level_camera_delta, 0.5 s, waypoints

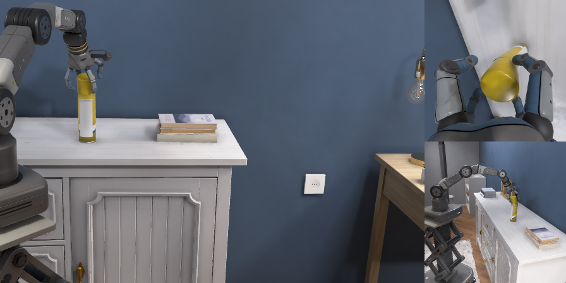R -380 379 1826, 7 87 49, -79 35 -51, 78, tips 0 -46 123, 46 0 123, 0 46 123, -46 0 123. Camera 1462, 1 29 96, 100 -5 0

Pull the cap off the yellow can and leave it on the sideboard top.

R500498494512500500492t500503500i497500500m500497500r503500500
